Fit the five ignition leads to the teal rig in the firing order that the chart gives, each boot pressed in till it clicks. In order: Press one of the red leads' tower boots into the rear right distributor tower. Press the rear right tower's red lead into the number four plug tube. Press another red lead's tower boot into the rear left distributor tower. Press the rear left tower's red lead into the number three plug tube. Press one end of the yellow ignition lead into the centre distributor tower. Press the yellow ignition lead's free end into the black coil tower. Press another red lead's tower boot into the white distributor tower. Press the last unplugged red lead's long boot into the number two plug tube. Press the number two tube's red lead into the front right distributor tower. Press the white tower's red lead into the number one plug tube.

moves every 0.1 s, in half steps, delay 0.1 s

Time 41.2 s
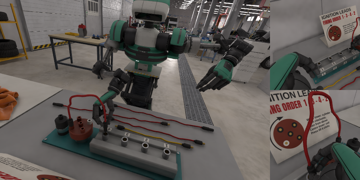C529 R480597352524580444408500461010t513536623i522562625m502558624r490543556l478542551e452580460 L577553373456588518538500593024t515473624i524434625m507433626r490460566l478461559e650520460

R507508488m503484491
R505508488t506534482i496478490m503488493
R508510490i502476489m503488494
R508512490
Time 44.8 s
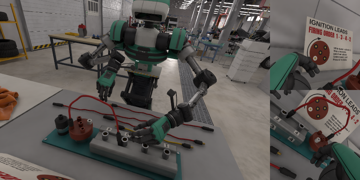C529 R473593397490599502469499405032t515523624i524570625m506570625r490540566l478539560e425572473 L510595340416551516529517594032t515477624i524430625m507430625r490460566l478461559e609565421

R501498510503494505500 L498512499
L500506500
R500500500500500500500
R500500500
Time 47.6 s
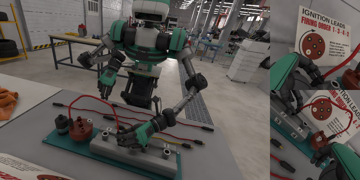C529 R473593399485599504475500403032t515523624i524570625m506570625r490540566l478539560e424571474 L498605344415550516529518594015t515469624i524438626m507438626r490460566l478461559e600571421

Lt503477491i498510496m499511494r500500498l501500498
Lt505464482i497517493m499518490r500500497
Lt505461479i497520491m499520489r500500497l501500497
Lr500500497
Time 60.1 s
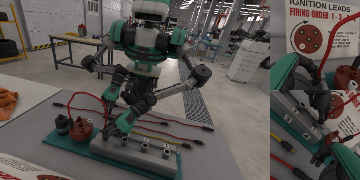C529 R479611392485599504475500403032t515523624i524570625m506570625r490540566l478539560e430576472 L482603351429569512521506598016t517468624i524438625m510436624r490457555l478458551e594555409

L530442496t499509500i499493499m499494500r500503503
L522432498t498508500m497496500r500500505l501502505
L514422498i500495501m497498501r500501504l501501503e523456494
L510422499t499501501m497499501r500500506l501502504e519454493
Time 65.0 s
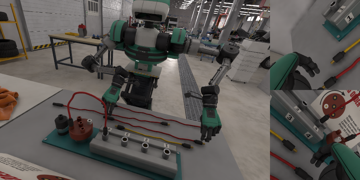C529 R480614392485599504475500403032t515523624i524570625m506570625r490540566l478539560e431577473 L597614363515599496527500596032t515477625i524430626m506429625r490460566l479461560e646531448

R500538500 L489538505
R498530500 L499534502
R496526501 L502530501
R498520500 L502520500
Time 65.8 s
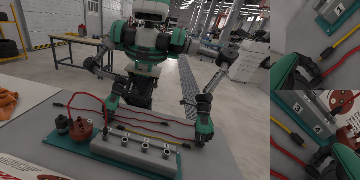C529 R480625392485599503476500403032t515523624i524570625m506570625r490540566l478539560e432580475 L595625365515599496526500596032t515477625i524430626m506429625r490460566l479461560e644534444

hold
Rt500506500i500496500m500494500 Lt500493500i500506500m500506500
Rt500511500i500490500m500489500 Lt500488500i500512500m500511500
Rt500511500i500489500m500489500 Lt500495499i499504499m500502499
Rt500504500i500495500m500495500 Lt501481494i498511497m500509497r500500498l500500498
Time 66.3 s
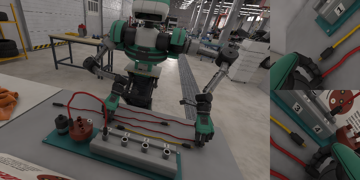C529 R480625392485599503476500403022t515528624i524566625m506564626r490540566l478539560e432580475 L595625364514599496526500596020t515471625i524435626m506435626r490460566l479461560e644534444

Rt500500499 Lt503467485i497517494m499516493r500500497
Rt501517494i499493497m499491496r500500499l501500499 Lt506459478i497523491m499522490l501500497
Rt504533486i497485494m499484492r500500497l501500497 Li497523490r500500497
Rt506543477i496479491m499479488 Lr500500497l501499497
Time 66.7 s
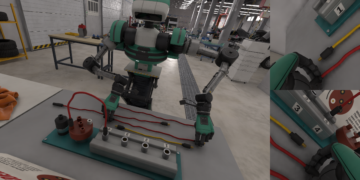C529 R480625392485599503476500403015t515531624i524561625m506561626r490540566l479539560e432580475 L595625365515599496526500596012t515465623i524438625m508438625r491460563l479461557e644534444

Rm499479488r500500497l501500497 Li494520491m494520489
Ri498478491m499478488r500500497l501500497 Lt505462480i493518493m494520490r499500497l500500498
Lt505465482i495517493m495518491l500500498
Rt504539478m499479488r500500497l500500498 Lt506466483r500499497l500500498
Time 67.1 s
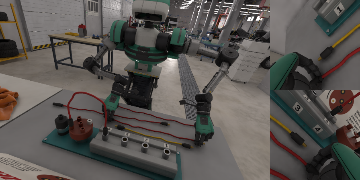C529 R480625393485599503476500403012t516534624i522562625m506560625r490540562l479539556e432580475 L595625365515599496526500596012t515466624i523439625m509438625r490460560l479460554e644534444

Rt503537480i496482492m497480489l500500498 Lt506467484i498517493m497517492l500499498
Rt502533484i495485494m497483491r500501497l500501498 Lm499516492r500499498
Rt503530487i496486495m501484492l500501498 Lt504468485i497516494r499499499l500499499
Rr500501498 Lt503469485m498515493l500499499
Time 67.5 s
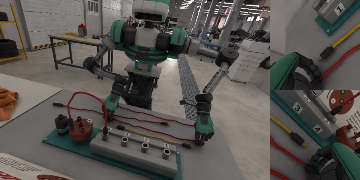C529 R480625393485599503476500403012t515533624i524560625m502559625r490540559l479539553e432580475 L595625365515599496526500596011t516466624i525439625m507439625r490459557l479459552e644534444

Rt503531486i498485494r500501499l500501499
Rt501517494i498492497m500492496 Lt501484494i498508497m499508496
Rt499500500i499500500m498499500r500500501l500500501 Lt500501500i500499500m502501500l500501501
Rt499499500i499501500m498500500 Lt500502500i500498500m502499500
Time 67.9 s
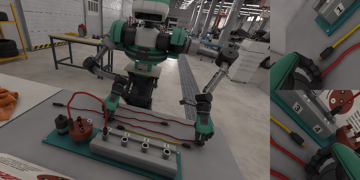C529 R480625392485599503476500403013t516533624i524561625m506560625r490541557l478541551e432580475 L595625365515599496526500596010t517465624i525440625m505439625r490458556l478458551e644534444

Rt500499500i500502500m498501500 Lt500501500i500497500m501498500
Rt500499499i500502500m499502499 Lt500501500i500497501m500498500
Rt500498499i500503500m499503499 Lt500502500i500496501m500497500r501500500
Rt500496500i500506501m501504500r500500502l501499502 Lt500505500i500494500m500496500r500500502l501501502
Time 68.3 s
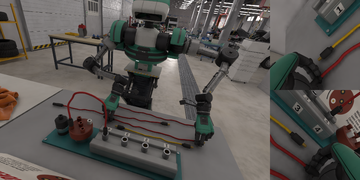C529 R480625392485599503476500403018t515530624i523562625m503562625r490541558l478540553e432580475 L595625365515599496526500596016t516469624i525438625m507437625r490458557l478459552e644534444

Rt500497500i500507500m502503500r500499504l501498503 Lt499504500i500493500m500498500r501503504l501501504
Rt500499501i501507501l501498503 Li499494500m499499500r500501506l501501503
Rm502501500l500500502 Lr500501504
R500502500r500500502l500500502 L500502500l500500502
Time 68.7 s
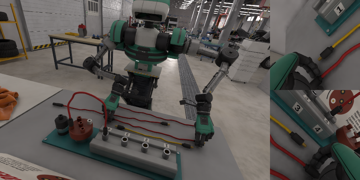C529 R480625393485599503476500403025t515527624i523568625m505566625r491540561l479538555e432580475 L595625365515599496526500596025t516473624i524432625m507434625r490460561l479461555e644534444

R500506500 L500506500i500499501r500500502
Rr500500502l500500502 Lr500500502
Rr500500502 L500506500i500499501r500500502l500500502
Lr500500502
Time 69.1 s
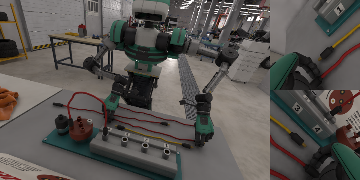C529 R480625393485599503476499403026t515527625i524569625m506566625r491540564l479539558e432580475 L595625365514599496526500596025t515473624i523431625m506433625r490460564l478461557e644534444

Rr500500502l500500501 Li500500501
Ll501500501
Rt500506500i500495500m500496500 Lt500496500i501505500m500504500
Ri500490500 Lt500491500i501506499
Ri500492500m500495500 Lt500497500i501507499m500504500
Rt499500500i500493500m500495500 Lt500497500i500506499m500504500
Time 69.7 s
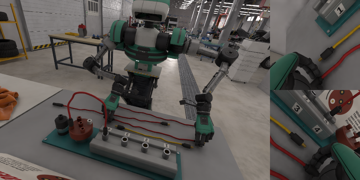C529 R480625392485599503476499403019t515531625i524566626m506563625r491540566l479539559e432580475 L594625364514599495526501596019t515469624i524434626m506436625r490460566l479461559e644534444

Rt500509497i499496498m500497498 Lt500502500i500505500m500499500
Rt503527490i498488496m499490495r499500498l500501498 Lm500499500
Rt505540480i497481492m499484491r500500497l501500497 Lt501485495i499506498m500508497r500500499l500500499
Rt506542477i497478491m499480490r500500497l501501497 Lt503468487i497514494m499516493r500500497l500500498
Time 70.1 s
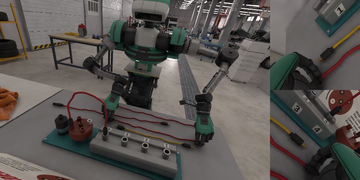C529 R480625392485599503476499403014t515533624i524562625m506562625r490540566l478539559e432580475 L594625364514599495526501596017t515470624i524438626m506437625r490460566l479461559e644534444

Ri496477490m499479489r500500497l501501497 Lt506458477i496521490m499521489l500500497
Rr500500497 Lt505461478r500500497
Rt505539478i495479491m497480489r500500497l500500498 Lt505461478r500500497l501499498
Rt505537481i498480492m497482491r500500497l500500498 L504504499500498500500t504465479r500500497l501499498
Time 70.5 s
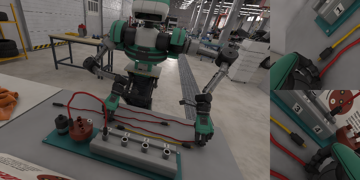C529 R480625392485599503476499403012t516535624i523561625m508562625r490540561l479540555e432580475 L594626365514599496527500596006t517462622i522441624m499440624r490460563l479461556e644534444

Rt504535483i498481493m499483492l500500498 Lt503465480r500500497l501499498
Rt504533484i496482493r500501497l500501498
Rt503532485i496483494m498484493 Li499519492r500499497l500500498
Rt503530487i496485494m498485493l500501499
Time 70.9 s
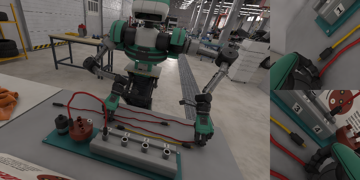C529 R480625392485599503476499403012t516534624i525561625m508562625r490540558l479540552e432580475 L594626365514599496526501597004t519460622i521441624m499440624r490460560l479460554e644534444

Rt503528487m499486493r499501499l500501499
Rt503528488i497485495m500487494 Lt498468482i496518493m505516492r499499498l500499499
Rt503527488r500502499 Lt496472484i495517493m504513494
Rt503531486i497484494m498485493 Lt492478489i496518493m503506498r499499499l500499499
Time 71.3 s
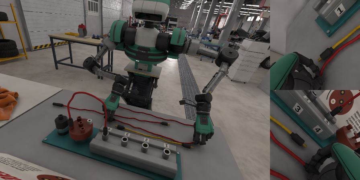C529 R480625392486599503476499403013t516534624i524561625m507561625r490541556l478542551e432580475 L594625364514599496526501597000t529454620i525440625m503450620r490459557l479459552e644534444

Ri497483494 Lt491487494i498514495m502504499r500499499l500499498
Lt493491497i499512496m501503499r500499498
Rt503532485 L505506503t492499500i500507498m500498500r500500501l501501501
L505502503t491514504i501496500m501488502r500502507l501502505
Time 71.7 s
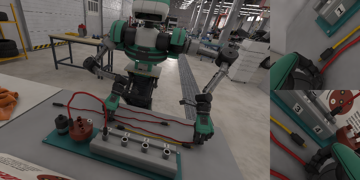C529 R480625392486599503476499403013t516534624i524561625m506561625r490543556l478542551e432580475 L594625364514599496526501597000t528452619i523442625m506449622r490458555l478458550e644534444

L502494501t490524505i501489500m501481503r500502506l501502508
L502484500t486524504i501488500m501484502r500501508
Rt503531486r499500500 L503468497t488519502i500492500l500501504
L503454497t495506500m500497500l500500502
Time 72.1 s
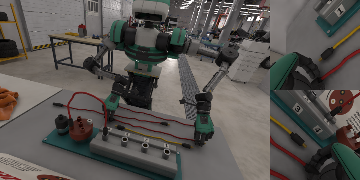C529 R480625392485599503476499403012t516534624i524561625m506561625r490543556l478542551e432580475 L594624365514599496526500597025t519472624i524432625m506432625r490460563l479460557e644534444

L511448495t499500500m500501500l500500501
L516450492t502497500
L516462492
L513472493
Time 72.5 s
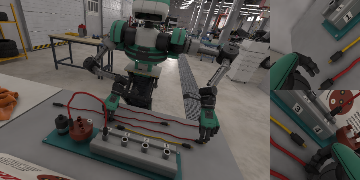C529 R480625392485599503476499403013t515534624i524561625m505561625r490543556l478542551e432580475 L597614364514599496526501597033t514478624i524429625m507430625r490460566l479461559e646531448

Rt503530487i497485494m500486494 L507486494
hold
hold
hold
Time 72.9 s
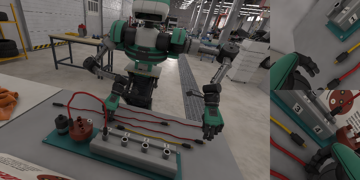C529 R480625392485599503476499403013t515534624i524561625m506561625r490543556l478542551e432580475 L598611362514599496526501597032t515477624i524429625m507430625r490460566l479461559e647530449

L497508503
L493518506
L488532509
L486542512500498500500
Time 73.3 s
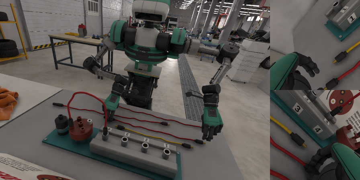C529 R480625392485599503476499403013t515534624i524561625m506561625r490543556l478542551e432580475 L598612363514599496526500597032t515477624i524429625m507430625r490460566l479461559e647530449

L488546511
L493542506500498500500
L498534500
L504530499
